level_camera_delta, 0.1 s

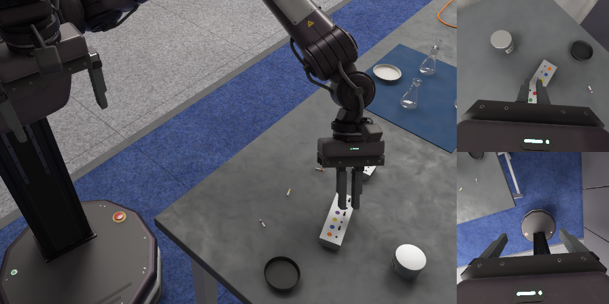R -238 421 473, 0 100 0, -81 0 -58, 110. L 224 663 501, 3 82 -57, -100 0 -5, 14. Camera 715, 0 72 69, 100 0 0

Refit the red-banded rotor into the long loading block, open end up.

R500500500500500500500 L497500494500500500500
